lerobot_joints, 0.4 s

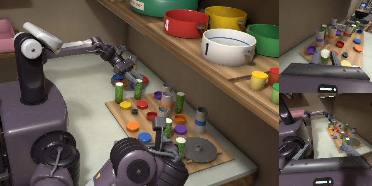R joints 88 119 -41 116 -76 87 -122, 254 -321 327, 21 91 -36, 98 -22 0, 110. L joints 104 80 -103 84 -39 50 -119, 580 356 111, 46 -78 -43, -86 -51 0, 35. Torso joints 529. Base. Camera -41 -868 827, 40 77 -50, 90 -43 5
{"right_j1.pos": 87.7, "right_j2.pos": 119.0, "right_j3.pos": -41.1, "right_j4.pos": 116.0, "right_j5.pos": -76.1, "right_j6.pos": 87.3, "right_j7.pos": -122.1, "right_grip.pos": 100, "left_j1.pos": 104.0, "left_j2.pos": 80.5, "left_j3.pos": -103.1, "left_j4.pos": 84.2, "left_j5.pos": -38.9, "left_j6.pos": 50.0, "left_j7.pos": -119.4, "left_grip.pos": 32, "t1.pos": 529.2, "forward.pos": 0.0, "left.pos": 0.0, "turn_left.pos": 0.0}

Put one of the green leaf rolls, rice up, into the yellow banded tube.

{"right_j1.pos": 87.7, "right_j2.pos": 119.0, "right_j3.pos": -41.1, "right_j4.pos": 116.0, "right_j5.pos": -76.1, "right_j6.pos": 87.3, "right_j7.pos": -122.1, "right_grip.pos": 100, "left_j1.pos": 111.4, "left_j2.pos": 78.5, "left_j3.pos": -107.2, "left_j4.pos": 80.4, "left_j5.pos": -40.1, "left_j6.pos": 49.9, "left_j7.pos": -116.7, "left_grip.pos": 31, "t1.pos": 529.1, "forward.pos": 0.0, "left.pos": -0.1, "turn_left.pos": 0.0}
